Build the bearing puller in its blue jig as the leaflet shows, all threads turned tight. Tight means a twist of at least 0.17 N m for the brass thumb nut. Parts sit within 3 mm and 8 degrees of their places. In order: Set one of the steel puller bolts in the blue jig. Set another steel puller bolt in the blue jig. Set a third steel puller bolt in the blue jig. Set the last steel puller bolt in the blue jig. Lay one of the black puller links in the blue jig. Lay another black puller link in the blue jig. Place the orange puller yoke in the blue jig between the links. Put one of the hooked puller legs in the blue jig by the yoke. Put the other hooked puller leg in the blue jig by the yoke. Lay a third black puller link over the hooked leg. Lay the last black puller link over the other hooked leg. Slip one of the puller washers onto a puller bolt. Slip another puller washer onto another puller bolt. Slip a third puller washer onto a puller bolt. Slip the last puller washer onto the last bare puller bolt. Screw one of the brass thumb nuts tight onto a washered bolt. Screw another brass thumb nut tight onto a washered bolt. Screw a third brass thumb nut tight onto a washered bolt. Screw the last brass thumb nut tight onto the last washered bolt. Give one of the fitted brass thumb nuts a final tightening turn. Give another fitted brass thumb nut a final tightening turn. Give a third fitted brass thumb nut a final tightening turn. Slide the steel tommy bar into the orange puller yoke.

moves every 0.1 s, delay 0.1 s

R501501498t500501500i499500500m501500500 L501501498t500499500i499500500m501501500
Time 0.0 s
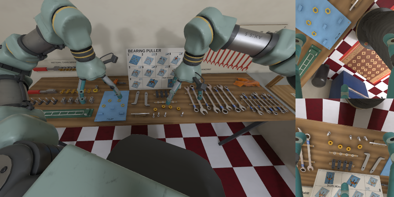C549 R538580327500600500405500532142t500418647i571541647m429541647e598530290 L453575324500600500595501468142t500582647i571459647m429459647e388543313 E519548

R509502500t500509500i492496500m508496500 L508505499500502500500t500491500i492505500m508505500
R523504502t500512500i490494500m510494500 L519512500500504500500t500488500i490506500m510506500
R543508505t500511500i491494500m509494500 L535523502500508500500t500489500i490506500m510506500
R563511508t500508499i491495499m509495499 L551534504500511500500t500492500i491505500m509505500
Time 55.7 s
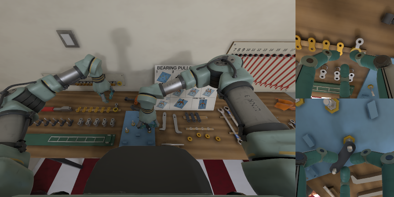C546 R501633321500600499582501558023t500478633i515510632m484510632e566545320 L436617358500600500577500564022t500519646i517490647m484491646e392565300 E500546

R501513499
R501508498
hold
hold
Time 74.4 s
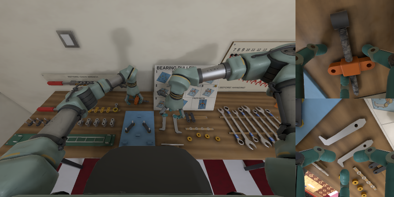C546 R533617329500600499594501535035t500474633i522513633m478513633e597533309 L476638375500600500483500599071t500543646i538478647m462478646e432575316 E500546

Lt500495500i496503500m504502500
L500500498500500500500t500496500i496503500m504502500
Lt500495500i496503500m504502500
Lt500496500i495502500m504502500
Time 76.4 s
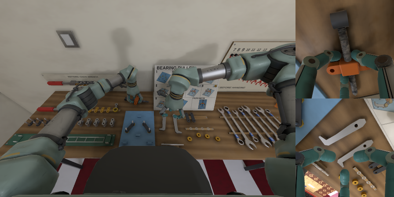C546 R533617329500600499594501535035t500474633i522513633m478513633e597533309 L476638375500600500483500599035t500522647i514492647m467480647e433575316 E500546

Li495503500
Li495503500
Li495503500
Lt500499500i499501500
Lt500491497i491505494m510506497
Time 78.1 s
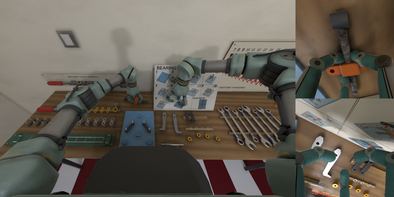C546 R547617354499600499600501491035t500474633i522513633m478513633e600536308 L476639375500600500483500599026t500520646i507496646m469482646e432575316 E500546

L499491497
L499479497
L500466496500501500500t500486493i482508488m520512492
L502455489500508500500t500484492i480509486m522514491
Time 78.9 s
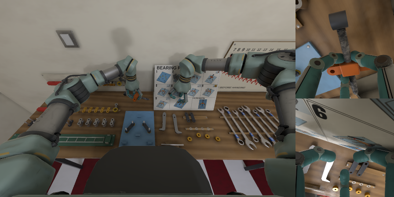C546 R551617359500600500598500483035t500474633i521512632m478513633e599536308 L477622369499600500503500600026t500519646i507496646m469482646e427566316 E500546

Ri501501501 L511496441500551500500
L511499440499552500500
L511499440499552500500
Ri501500500 L511500440499552500500e494501498
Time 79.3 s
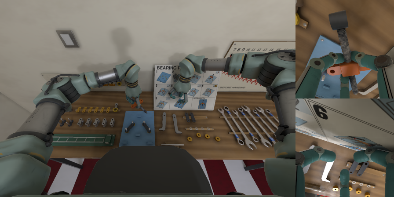C546 R551617359500600500598500483035t500474633i522513633m478513633e599536308 L481621351499600501555500584026t500519646i507496646m469482646e420563315 E500546

L510501441499550500500
L509507448499544500500
L507512458499536500500
Ri501500500 L505511473499523500500i479510485
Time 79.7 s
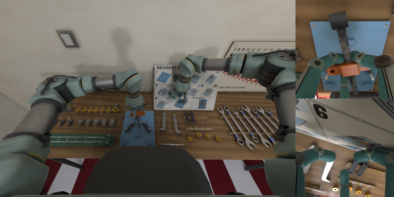C546 R551617359500600500598500483035t500474633i522513633m478513633e599536309 L484622334499600501589500545026t500519646i507496646m469482646e417563314 E500546

L503507485
hold
hold
hold
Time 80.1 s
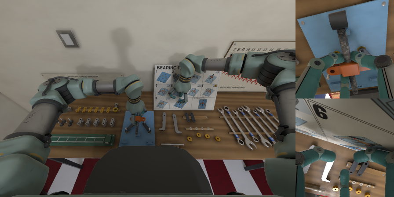C546 R551617359500600500598500483035t500474633i522513632m478513633e599536309 L485624330499600500595500531026t500519646i507496646m469482646e417564314 E500546

L499499498500500499500
hold
hold
L500503499498500500500
L501507499496499500500
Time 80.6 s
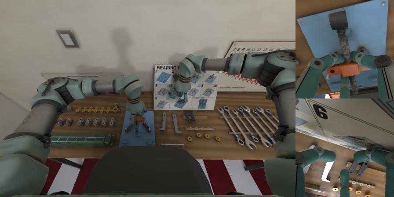C546 R551617359500600500598500483035t500474633i522513632m478513633e599536309 L485624329500600500595500531026t500519646i507496646m469482646e416564314 E500546

L502508499
L501505498
hold
Ri502500501
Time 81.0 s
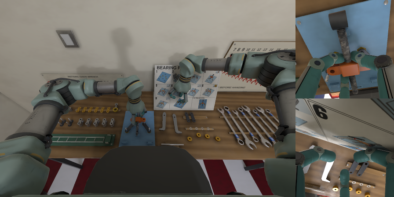C546 R551617359500600500598500483035t500474633i522513632m478513633e599536309 L486626330500600497595501532026t500519646i507496646m469482646e417565314 E500546

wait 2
Lm526514489
Ri501499500 L500500499
L500503499
L500507499
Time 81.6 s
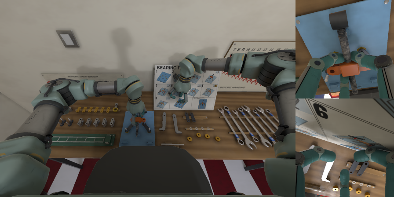C546 R551617359500600500598500483035t500474633i522513633m478513633e599536309 L486627329500600497595501532026t500519646i507496646m469482646e417566314 E500546

L500511498
L500513498
L500515498
L500516498i479509486
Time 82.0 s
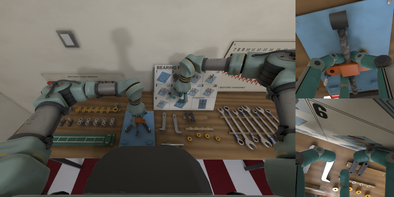C546 R551617359500600500598500482035t500474633i522513633m478513633e599536309 L486630329500600497595501532026t500519646i507496646m469482646e417568313 E500546

L500514498
L500511498
hold
hold
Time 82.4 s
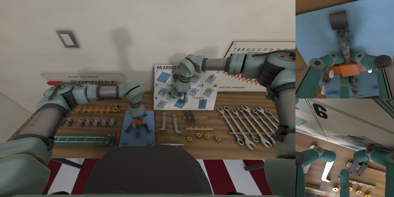C546 R551617359500600500598500482035t500474633i522513633m478513633e599536309 L486634329500600497595501532026t500519646i507496646m469482646e417570313 E500546

hold
hold
R509500493500501500500 L499501499t500487494i484507490m520511492
R521500487 Lt500496498i494502497m507504498
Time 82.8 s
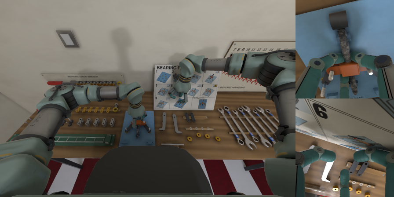C546 R551617359500600500598500482035t500474633i522513633m478513633e599536309 L486635329500600497595501532026t500519646i507496646m469482646e417571313 E500546

R538500479500502500500i500501500 Lt500501500i501500500m499500500
R551500473500503500500i499501500 L500497498t500502500i502499500m498499500
R560500469500504500500 L500488498501500500500t500503500i503498500m498498500
R561501468500504500500 L501477499501501500500t500504500i503498500m497498500
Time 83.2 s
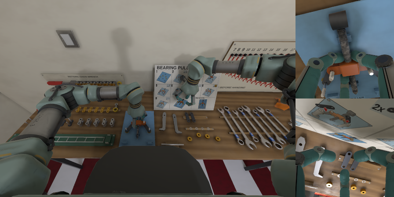C546 R562617354500600500598500480035t500474633i522513633m478513633e608536303 L486635329500600497595501532031t500521646i509495646m467480646e417571313 E500546

R553501471 L506464503502505500500t500514500i519489500m490494500
R541500476500502500500 L512459509502511499500t500520500i528484500m485492500
R525500484499502500500 L526469521502523498500t500517500i525486500m488494500
L536485531501533497500m495498500
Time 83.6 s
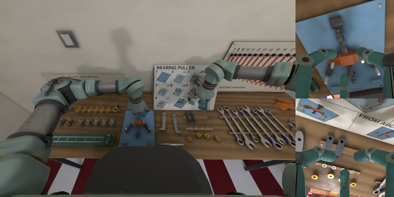C546 R578617346499600501597501477035t500474633i522513633m478513633e621537292 L488625332500600499597500525063t500537646i527484647m456474647e418565315 E500546

L539498534501536496500m502501500
L535503530501532497500i502499500m505503500
L523503519501522497500m506503500
R499499498 L512501509m506504500
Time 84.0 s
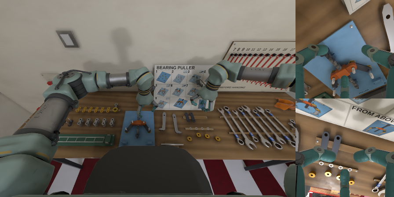C546 R580617345499600500597500476035t500474633i522513633m478513633e623537289 L499623342503600499599497490075t500543646i537479646m456475646e429559318 E500546

Lm506503500
hold
hold
Lm501501500
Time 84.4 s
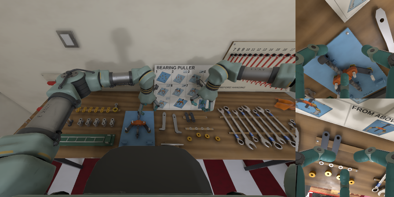C546 R580617345500600500597500476035t500474633i522513633m478513633e624537289 L501623344505600499598495483070t500543646i537479646m462478646e432559319 E500546

B500499500
B496492500
B489478500
B482464499
B479455499
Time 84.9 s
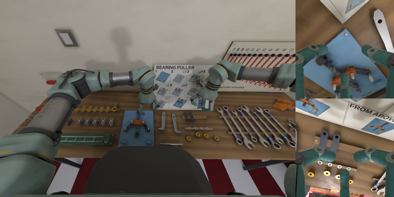C547 R581617344500600499597499476035t500474633i522513633m478513633e626537288 L502623343505600499598494483070t500543646i537479646m463478647e435559317 E500546

B478454499
B481459499
B486472499
B494488500
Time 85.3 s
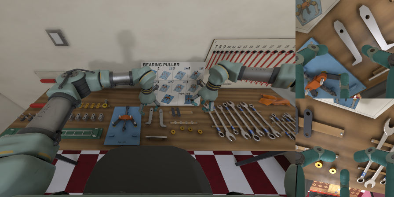C546 R580617345499600500597501476035t500474633i522513633m478513633e621537290 L501623344504600500598496483070t500543646i537479646m463478647e430559320 E500546

hold
hold
hold
hold
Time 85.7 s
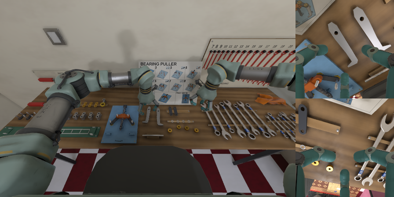C546 R580617345500600499597500476035t500474633i522513633m478513633e623536290 L501623344505600499598495483070t500543646i537479646m463478647e432559318 E500546

hold
hold
hold
hold
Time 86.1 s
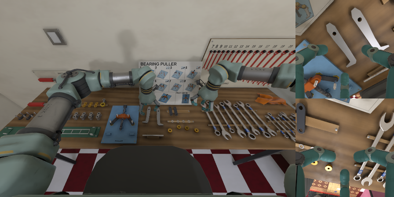C546 R580617345499600500597501476035t500474633i522513633m478513633e623537289 L501623344504600499598496483070t500543646i537479646m463478647e431559319 E500546

Lt500497500i497502500m504502500
Lt500489500i490506500m510506500
Li490506500m510506500
Lt500489500i490505500m509505500
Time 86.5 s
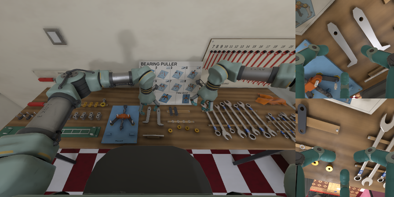C546 R580617345500600500597500476035t500474633i522513633m478513633e624537289 L501623344505600499598495483063t500540646i535480646m466480647e432559318 E500546

Lt500496499i494503498m507504498
R499500498 L499500498t500498500i498501500m502501500
Lt500496499i495503498m506503498
Lt500489497i487508495m513507495
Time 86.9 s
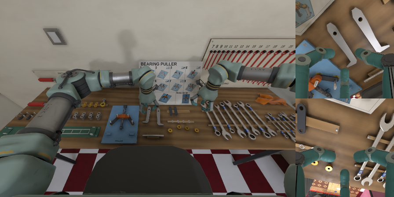C546 R580617345499600500597500476035t500474633i522513633m478513633e623537289 L501623344505600499598495483043t500530646i525485645m475486646e432559319 E500546

Lt500499500i498501500m502501500
Lt500494499i493504498m508505498
Lt500506503i508496504m492496504
Lt500504502
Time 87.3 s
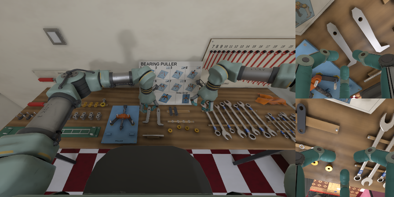C546 R581617345500600500597500476035t500474633i522513633m478513633e624537289 L501623343505600499598495483030t500525645i519489644m481489644e432559319 E500546

hold
Li503498501
Lm499499500
hold
hold
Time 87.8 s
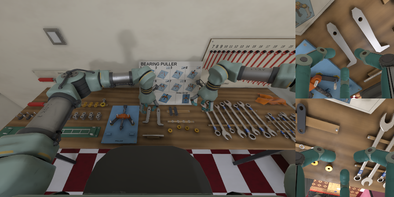C546 R581617345500600500597500476035t500474633i522513633m478513633e624537289 L501623343505600499598495483041t500529647i525486647m475486647e432559319 E500546

L497512498
L495525499500499500500
L493536499
L494539499
L496535498
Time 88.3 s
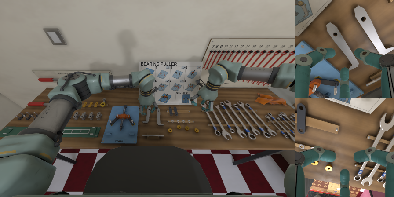C546 R580617345500600500597500476035t500474633i522513633m478513633e623537289 L501629344504600499599495484041t500529647i525486647m475486647e431562318 E500546

L497528498
L499517498
hold
hold
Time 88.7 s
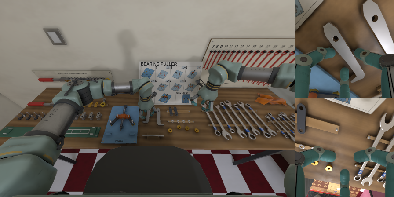C546 R581617345500600500597500476035t500474633i522513633m478513633e624537289 L500638344504600499599495484041t500529647i525486647m475486647e431568317 E500546

hold
hold
Lt500494500i496502500m504503500
hold
hold
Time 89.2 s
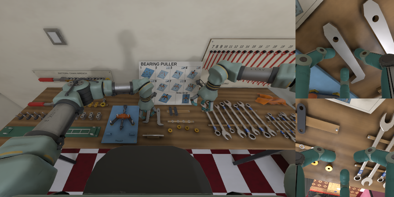C546 R581617345500600500597500476035t500474633i522513633m478513633e624537289 L500638344504600499599496484041t500528647i525486646m475485646e432568318 E500546

Lt500500499i496502500m504502500
Li496503500m504502500
hold
Lt500501500i496503500m504502500
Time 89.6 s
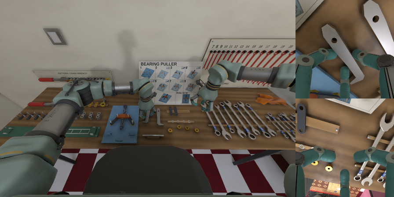C546 R581617345500600500597500476035t500474633i522513633m478513633e624537289 L500638344504600499599496484033t500525646i521487646m479488646e432568318 E500546

L499503497m504502500
Li496502500
Li496502500m504502500
hold
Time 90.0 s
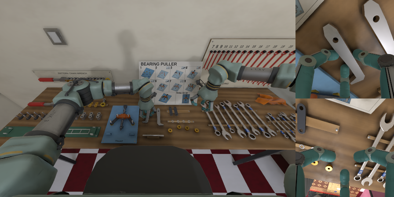C546 R581617345500600500597500476035t500474633i522513633m478513633e624537289 L500638344504600500599496484028t500526646i518490646m483490646e431568318 E500546

Li497502500m503502500
Li497502500m503502500
Li497502500m503502500
Lm503502500
Li497502500m503502500
Lm503502500
Li497502500m499499500
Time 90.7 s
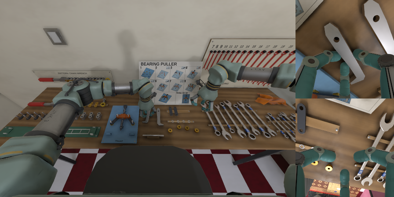C546 R581617345500600500597500476035t500474633i522513633m478513633e624537289 L500638344504600499599496484021t500526646i514492646m488493646e431568318 E500546

Lt500497499i498502499m502501499
Lt500492497i493504496m507504496
Lt500489496i489507493m512507493
Lt500489496
L499495498i493507495m508507495
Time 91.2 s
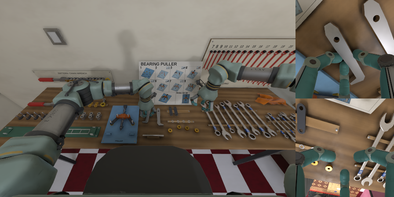C546 R581617345500600500597500476035t500474633i522513633m478513633e624537289 L500639344504600499599496484015t500524646i509493644m492494644e431569317 E500546

L499484498i496507497m506508496
L498467497
L495448494501499500500t500489496m505508496
L484448480500497500500
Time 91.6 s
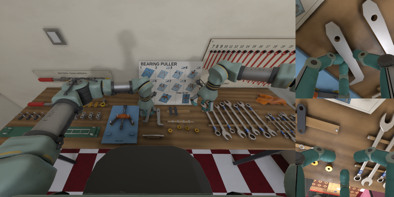C546 R581617345500600500597500476035t500474633i522513633m478513633e624537289 L500635344505600499599495484013t500525646i508494644m494494644e431566317 E500546

L467462462500494500500e462487492
L452483445500491500500e447500485
L444497436500490500500i496507497m504509496e440511479
L446503438500490500500
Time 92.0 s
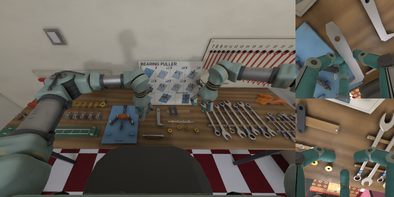C546 R580617345499600500597500476035t500474633i522513633m478513633e623537289 L492622335505600500599495489013t500525646i508494644m494494644e420559316 E500546

L454504446499491500500
L467504460
hold
Li498507497m503509496
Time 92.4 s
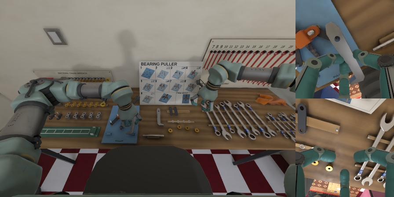C546 R581617345500600500597500476035t500474633i522513633m478513633e624537289 L477623318505600501600495499012t500525646i507494644m493495644e405562309 E500546

hold
L499500498
hold
hold
L501502497501496499500
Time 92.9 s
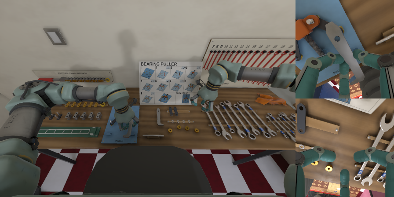C546 R581617345500600500597500476035t500474633i522513633m478513633e624537289 L475624315505600500600495500013t500525646i507494644m493495644e402563307 E500546

L502505497502493497500i499507498m502510496
hold
L501503498501496498500
hold
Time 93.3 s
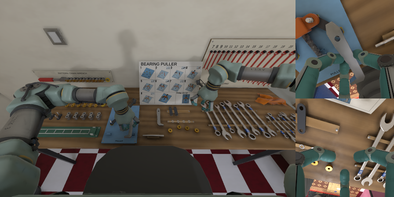C546 R581617345500600500597500476035t500474633i522513633m478513633e624537289 L476625315507600502600493505013t500525646i508494644m493495644e402564307 E500546

hold
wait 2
L500500498t500488495i500507499m501509497
L500501498501500500500
hold
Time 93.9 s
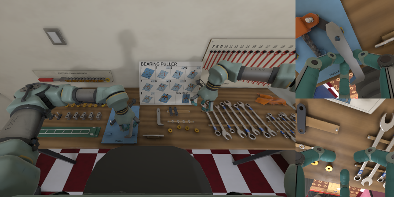C546 R581617345500600500597500476035t500474633i522513633m478513633e624537289 L476625315507600502600493506013t500525646i508494644m493495644e402565307 E500546

L501502498
L500504498
L500507498
L500511498
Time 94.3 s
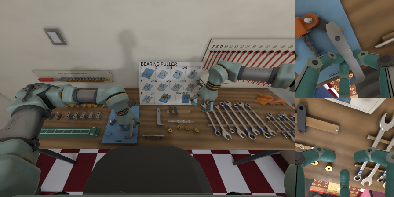C546 R581617345500600500597500476035t500474633i522513633m478513633e624537289 L476626315507600502600493506013t500525646i508495645m493495644e402565307 E500546

L500514498
L500516499
L499517499
L499515499
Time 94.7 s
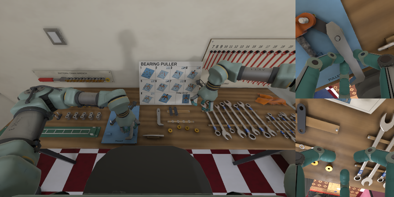C546 R581617345500600500597500476035t500474633i522513633m478513633e624537289 L476631315507600502600493506013t500525646i508495645m493495644e402568307 E500546

L499512498
hold
hold
L500501498
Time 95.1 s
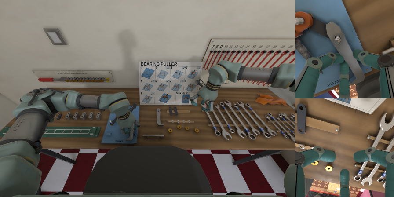C546 R581617345500600500597500476035t500474633i522513633m478513633e624537289 L476634315507600502600493506013t500525646i508495645m493495644e402570306 E500546

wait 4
L500500498
hold
hold
R514499499500505500500 L500501498t500493498i500504499m501504499
R528499501500509500500 Lt500499500i499500500m501500500
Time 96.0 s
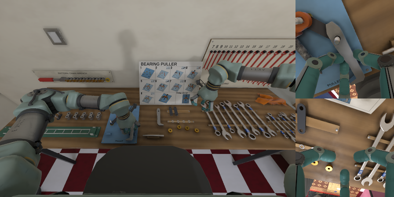C546 R581617345500600500597500476035t500474633i522513633m478513633e624537289 L476634315507600502600493506013t500525646i508495645m493495644e402571306 E500546

R539499502500513499500 Lt500502500i501499500m499499500
R541499501500513499500 L500498498t500503500i503499500m497499500
R530499500501510499500 L500489498500501502500t500504500i504499500m496499500
L501477499499501504500t500508500i513494501m487494501
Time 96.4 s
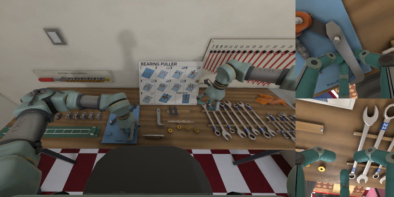C546 R592617346500600500593500464035t500474633i522513633m478513633e627538286 L476634315507600502600493506017t500528647i509493645m492493645e402571306 E500546

R506499499 L510465504498500505500t500505500i515493502m485493502
L521460511498500505500t500501500
L540468522t500496500m492496501
L556481530499502501500i503498500
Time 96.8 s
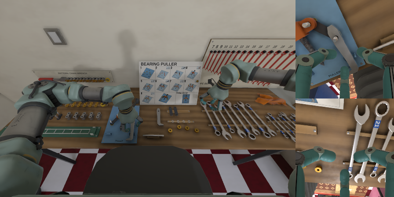C546 R595617346500600500592500461035t500474633i522513633m478513633e629538284 L480624317502600501600498506040t500533647i523487646m478487646e407564310 E500546

L567492536500503499500t500497500
L572498538500503498500
L572500539501503498500
L569502537501503498500e571505509
